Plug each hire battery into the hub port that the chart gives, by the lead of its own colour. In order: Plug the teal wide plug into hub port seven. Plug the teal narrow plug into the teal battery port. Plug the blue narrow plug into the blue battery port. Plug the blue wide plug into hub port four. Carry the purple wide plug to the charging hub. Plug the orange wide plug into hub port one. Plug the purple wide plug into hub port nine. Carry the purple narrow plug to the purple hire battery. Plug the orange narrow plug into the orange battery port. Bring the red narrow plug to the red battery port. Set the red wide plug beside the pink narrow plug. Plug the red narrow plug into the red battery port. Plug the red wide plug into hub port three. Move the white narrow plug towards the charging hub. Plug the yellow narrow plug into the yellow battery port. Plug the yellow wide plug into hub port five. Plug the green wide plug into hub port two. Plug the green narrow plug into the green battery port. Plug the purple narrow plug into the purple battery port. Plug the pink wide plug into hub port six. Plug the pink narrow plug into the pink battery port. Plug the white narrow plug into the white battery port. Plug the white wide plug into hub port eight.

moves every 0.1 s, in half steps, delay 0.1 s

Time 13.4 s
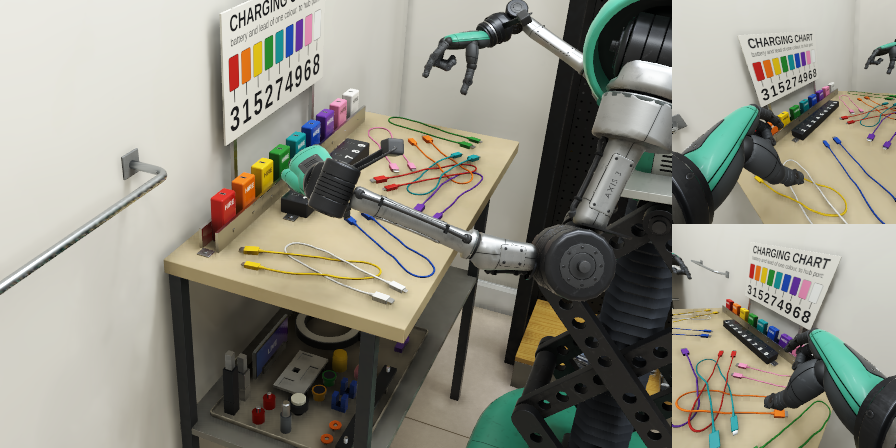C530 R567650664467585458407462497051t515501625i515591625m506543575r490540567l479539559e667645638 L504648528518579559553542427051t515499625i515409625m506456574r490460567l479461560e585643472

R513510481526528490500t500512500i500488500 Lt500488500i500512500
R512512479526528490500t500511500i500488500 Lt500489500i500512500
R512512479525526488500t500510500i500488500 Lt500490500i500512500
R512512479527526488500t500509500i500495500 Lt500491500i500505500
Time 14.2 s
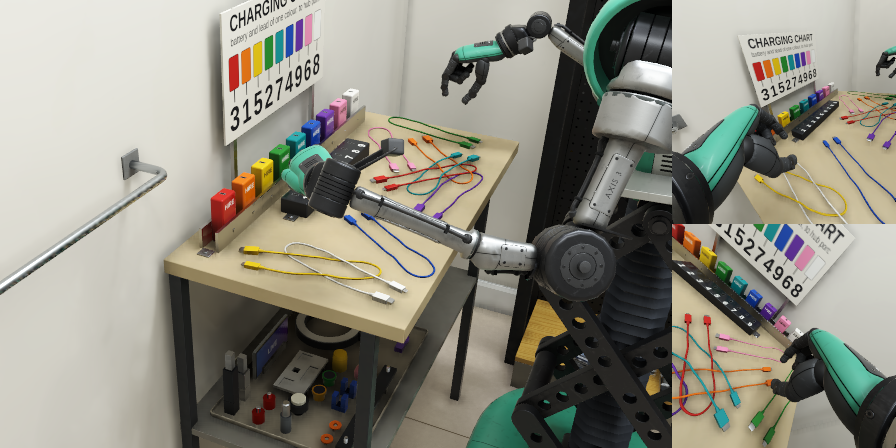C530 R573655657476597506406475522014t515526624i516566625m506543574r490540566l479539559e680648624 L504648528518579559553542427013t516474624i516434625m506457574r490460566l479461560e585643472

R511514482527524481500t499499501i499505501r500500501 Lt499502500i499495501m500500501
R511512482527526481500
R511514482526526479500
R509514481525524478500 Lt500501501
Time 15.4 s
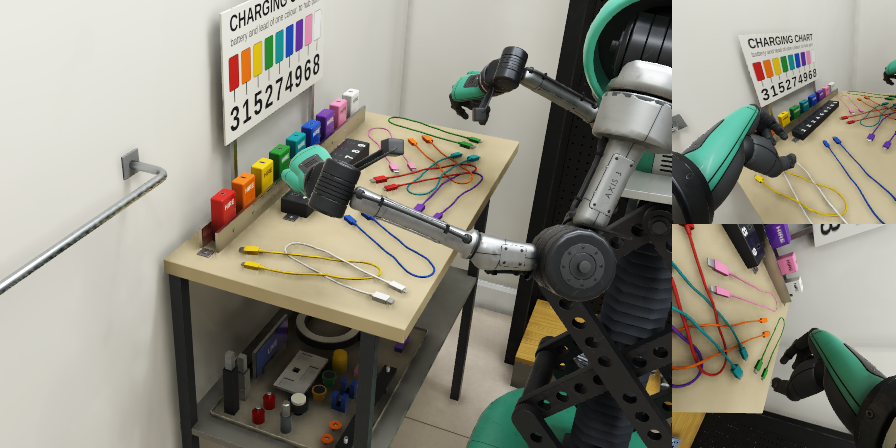C530 R582664647535578551420497560014t515527625i515567625m506544574r490540566l479539560e664654612 L504648528518579559553542427014t515474625i515433625m506456575r490460566l478461559e585643472

R504540494511512486500
R501546497507508490500
R500538500504504494500
R500526500503502497500
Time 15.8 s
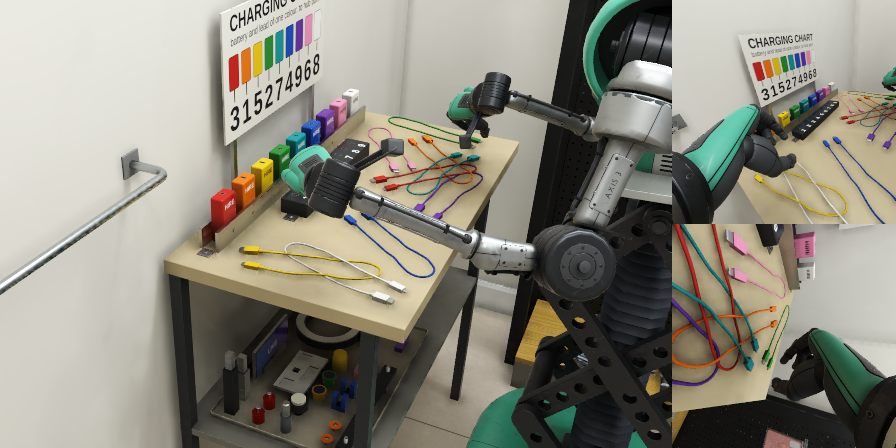C530 R584672646549569554426500567014t515527625i515567625m506544574r490540566l479539560e660655610 L504648528518579559553542427014t515474625i515433625m506456575r490460566l478461559e585643472

R500514500
hold
hold
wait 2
R499508498
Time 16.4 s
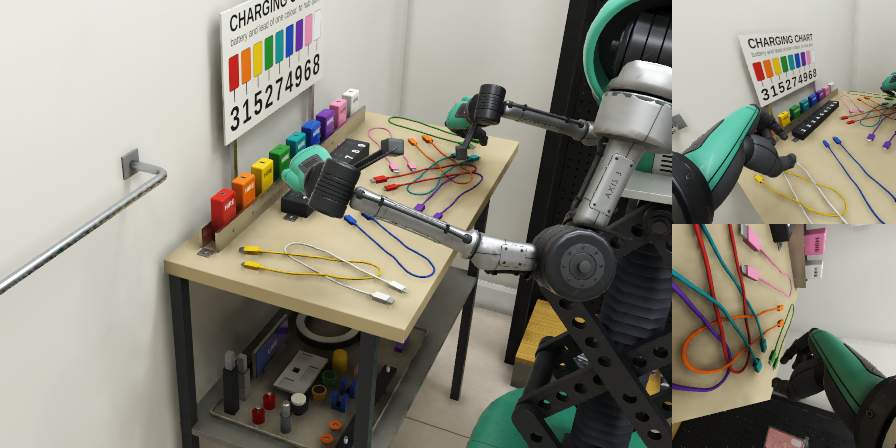C530 R583676646550567554427500568014t515527625i515567625m506544574r490540566l479539560e660655610 L504648528518579559553542427014t515474625i515433625m506456575r490460566l478461559e585643472

R499518498
R499532498498502501500
R499538498498504501500
R499536498
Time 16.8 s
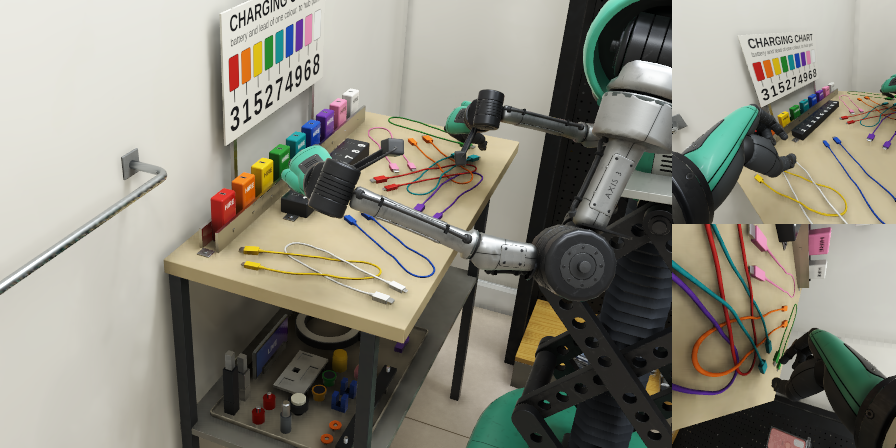C530 R583679646550568554427500568014t515527625i515567625m506544574r490540566l479539560e661655609 L504648528518579559553542427014t515474625i515433625m506456575r490460566l478461559e585643472

R497528499
R498520501498500501500
R500514500
R502510499
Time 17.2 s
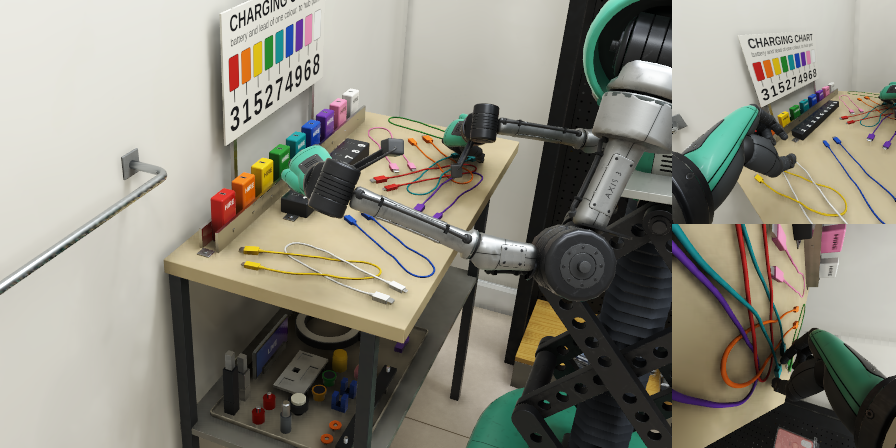C530 R583686645551568552428501569014t515527625i515567625m506544574r490540566l479539560e660655608 L504648528518579559553542427014t515474625i515433625m506456575r490460566l478461559e585643472

R500508500
R500508500
hold
Rt502499499
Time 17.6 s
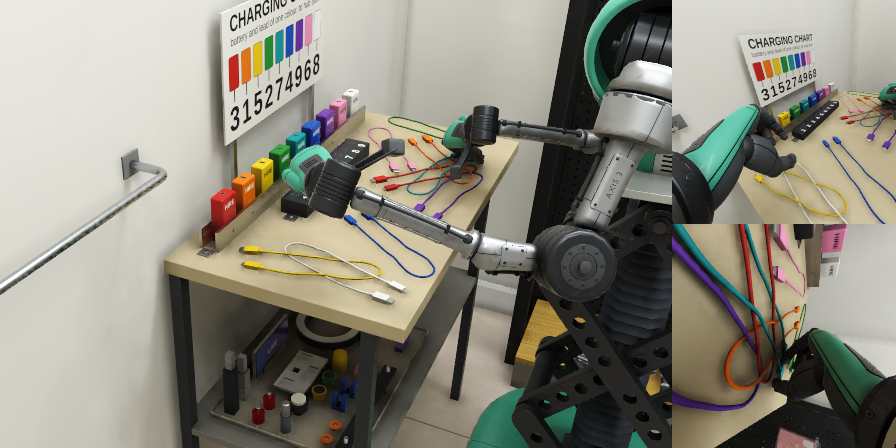C530 R583686645551568552428500570014t514526625i515567625m506544574r490540566l479539560e660655608 L504648527518579559553542427014t515474625i515433625m506456575r490460566l478461559e585643472

hold
Rt502505500i501498501
Rt501504500i500496500
Ri501495500
Rt501505500i501493500
Rt501504500
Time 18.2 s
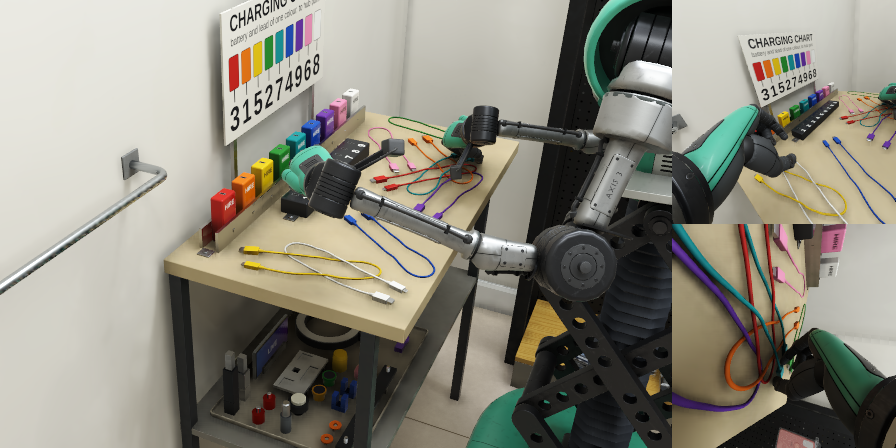C530 R583686645551568553428500570011t514529624i515566626m506544574r490540566l479539560e660655608 L504648527518579559553542427014t515474625i515433625m506456575r490460566l478461559e585643472

Ri501492499
Rt500504500i501490499
R504510500
Rt500504500i501489499
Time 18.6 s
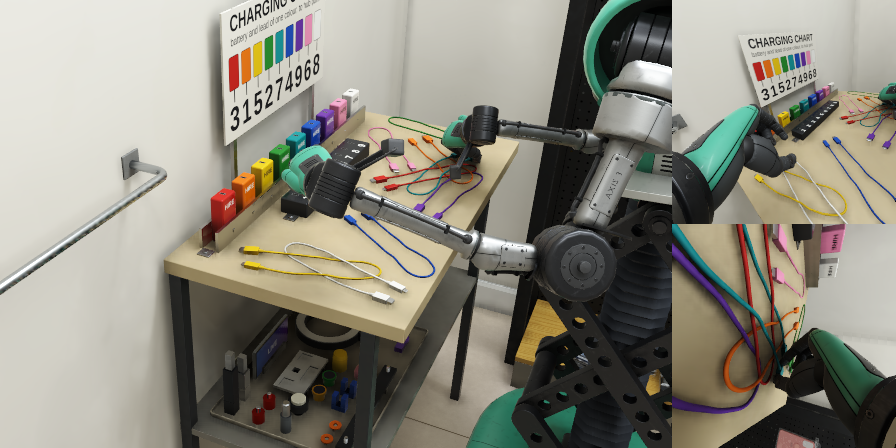C530 R583686645550568553428499569007t515532624i515564627m506544574r490540566l479539560e660655608 L504648528518579559553542427014t515474625i515433625m506456575r490460566l478461559e585643472

Rt501505498i502488496r500500499l500500499
Rt502515495i504478492m500500497r500500497l500500498
Rt503524490i506469486l501500497
R505508498t503524490i506468485m500500497r500500497
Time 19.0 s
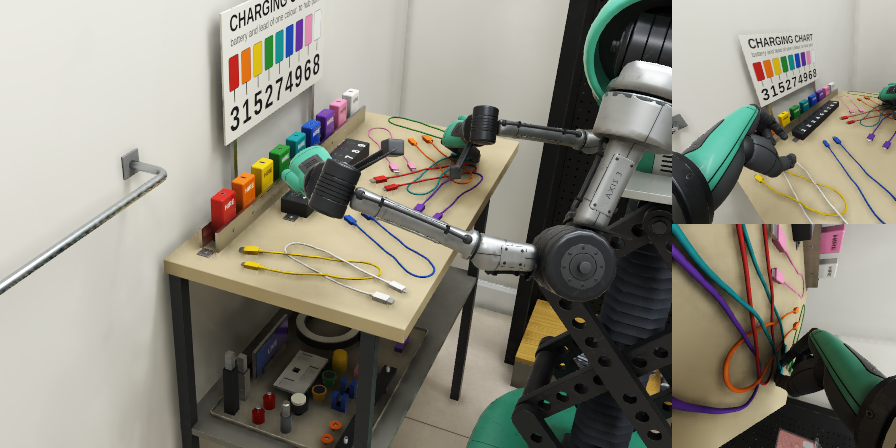C530 R582686646550568553428499569003t515535624i515562627m506544574r490540565l478539559e660655608 L504648527518579559553542427014t515474625i515433625m506456575r490460566l478461559e585643472

R505500498t503525490i507467485m500500497r500500497l501501497
R505490498m500500497r500500497
R503482501t503525489i506468485m500500497r500500497l500500498
R501478502t502519493i504476491m501500497r500500497l500500498e498500510
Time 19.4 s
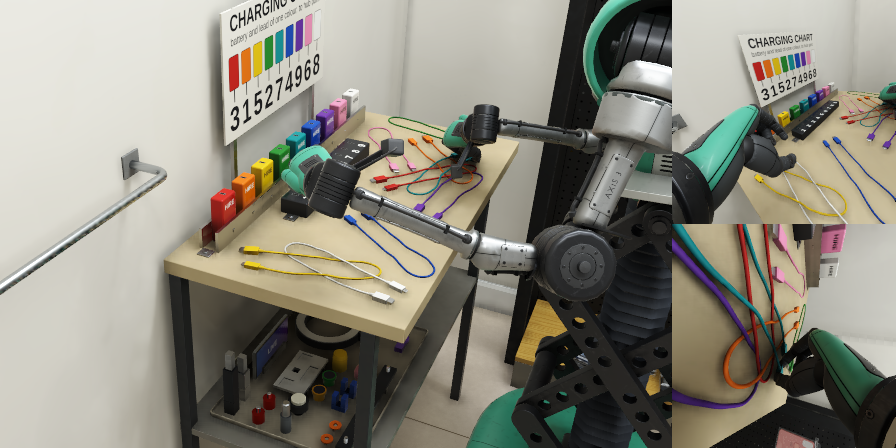C530 R583686645551568552428500569002t515535624i515560627m506544570r490540561l479540556e661655608 L504648528518579559553542427014t515474625i515433625m506456575r490460566l478461559e585643472

R500474500t501512496i503484494m501500497l500500498
R500472500m500500497r500501497l500501498
R500480500t504513496i498484494m500500497l500501498
Rm500500497
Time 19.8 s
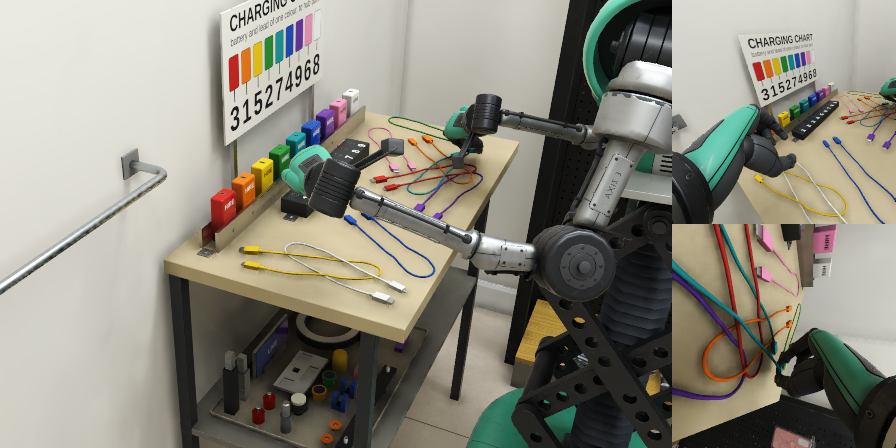C530 R583681645551569552428501569003t513534624i519559627m507544566r490540559l479540553e660655610 L504648528518579559553542427014t515474625i515433625m506456575r490460566l478461559e585644472

hold
Ri501485495m500501498r499501499l500501499
hold
hold
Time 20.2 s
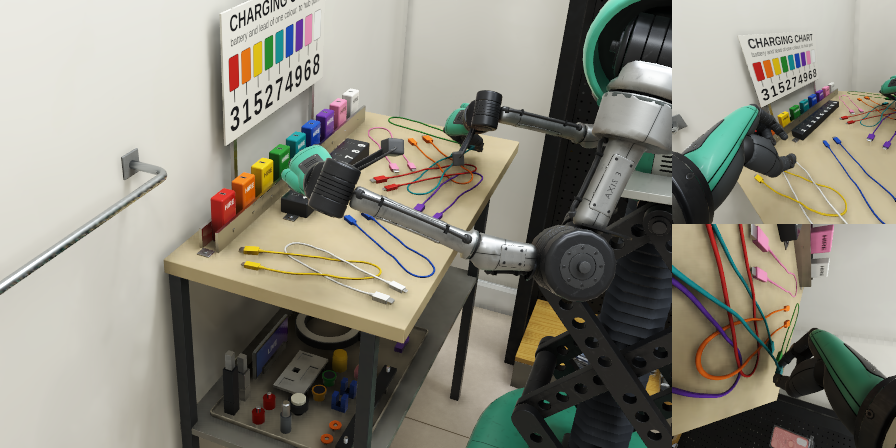C530 R583679645551568552428501569004t515533624i516559626m507545563r490541557l478541552e660655610 L504648528518579559553542427014t515474625i515433625m506456575r490460566l478461559e585644472

Rr500502499
R500490500
R500476500497500503500
R500452500494498505500
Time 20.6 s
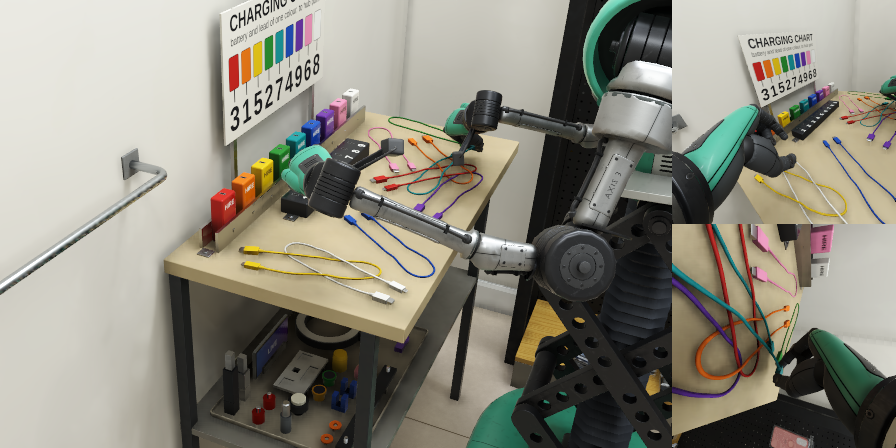C530 R583679645551568552428501569004t516533624i515559626m507545562r490543556l478542551e660655610 L504648528518579559553542427014t515474625i515433625m506456575r490460566l478461559e585644472

R500426500493498508500
R491416500488496512500
R477424497482494515500
R460442494480494518500t502515495
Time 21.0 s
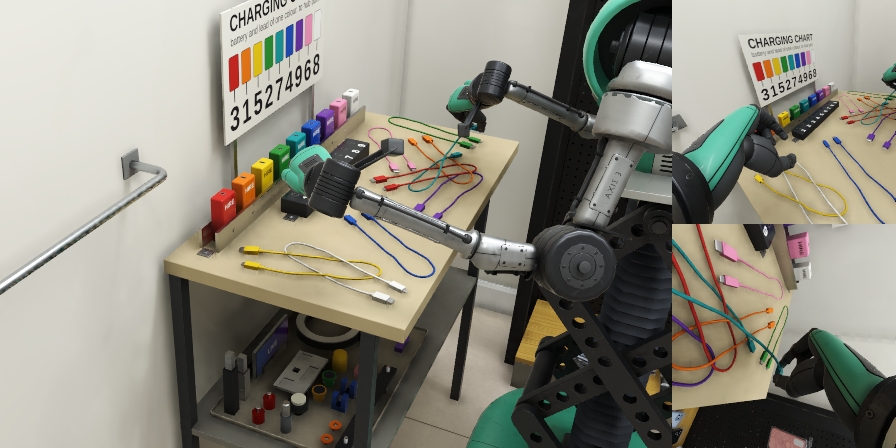C530 R582666645545575548427501568004t516533624i515559626m507545562r490543556l478542551e658655610 L504648528518579559553542427014t515474625i515433625m506456575r490460566l478461559e585644472

R444464493475494522500
R435478492473492523500
R430484490472492526500e454494495
R430484490472492526500t502517494i503482494e459492516
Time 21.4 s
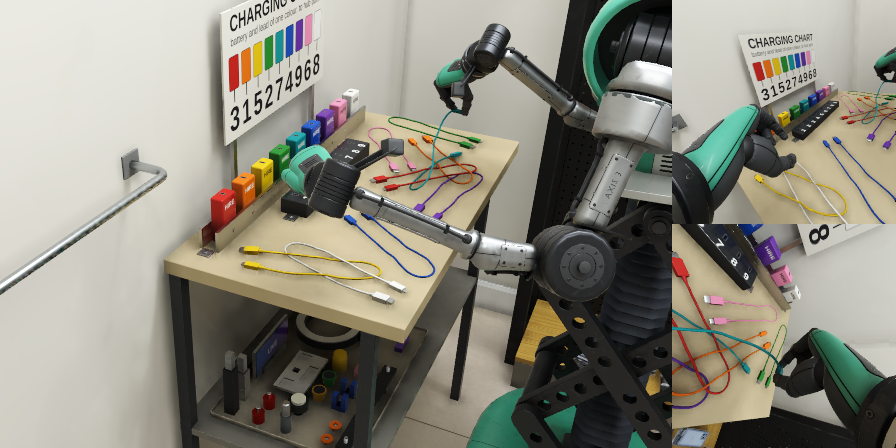C530 R571657643531588536423501564004t516534624i515559627m507545562r490543556l478542551e648655607 L504648528518579559553542427014t515474625i515433625m506456575r490460566l478461559e585644472

R430484490470492527500t502520493i503480492e463490534
R430486492470492525500t502522492i504477491e467488544
R430488492469492523500t503525490i505474489e470486545
R430488492469492523500t503527489i505472488e474484545
